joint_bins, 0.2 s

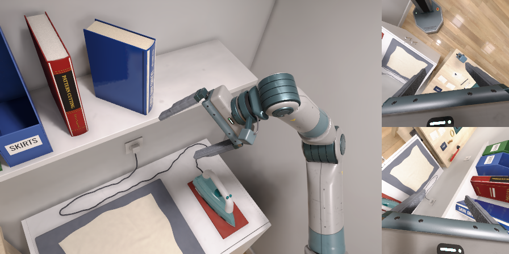R joints 158 49 -109 77 -72 93 -55, 584 -413 1558, 66 4 -75, 74 -16 65, 128. L joints 145 12 -137 40 -34 115 -163, 622 238 1480, 0 0 -100, 0 100 0, 128. Torso joints 723. Camera 540 13 2132, 4 -62 -78, -97 -22 13

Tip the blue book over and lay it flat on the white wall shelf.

114 148 160 149 95 114 196 255 128 128 128 129 128 127 129 255 129
